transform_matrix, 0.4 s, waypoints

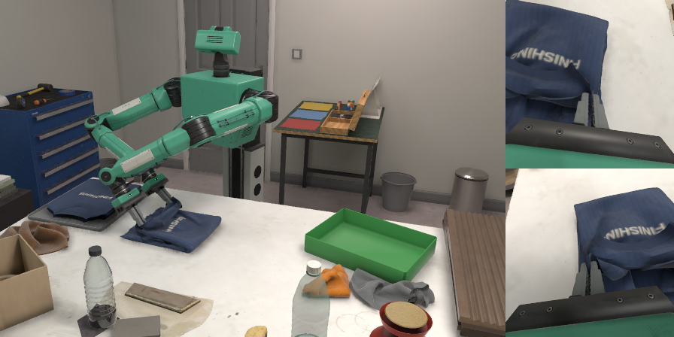R 437 27 870, -14 73 -67, 98 18 -1, 4. L 636 66 872, -11 58 -81, 98 19 1, 6. Base. Camera 1718 1290 1687, -78 -52 -35, -56 83 2
right matrix: -0.112 0.984 -0.141 0.437 0.664 0.179 0.726 0.027 0.739 -0.012 -0.673 0.870; gripper: 0.004
left matrix: -0.153 0.983 -0.105 0.636 0.795 0.186 0.578 0.066 0.587 0.005 -0.809 0.872; gripper: 0.006
base: 0.000 0.000 0.000

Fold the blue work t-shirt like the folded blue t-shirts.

right matrix: -0.095 0.985 -0.145 0.443 0.605 0.173 0.777 -0.004 0.790 -0.014 -0.613 0.851; gripper: 0.001
left matrix: -0.146 0.984 -0.106 0.641 0.762 0.180 0.622 0.034 0.631 0.010 -0.776 0.852; gripper: 0.007
